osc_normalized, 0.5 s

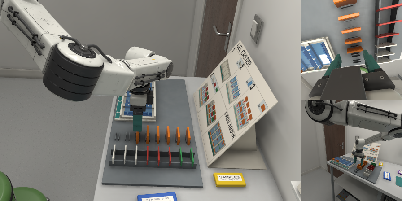R 673 -12 80, 0 0 -100, -1 -100 0, 70. Base. Camera 686 -802 707, 3 82 -57, 100 0 5

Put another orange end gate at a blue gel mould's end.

[0.006, -0.053, -0.053, 0.000, 0.000, 0.000, -0.49, 0.000, 0.000, 0.000]
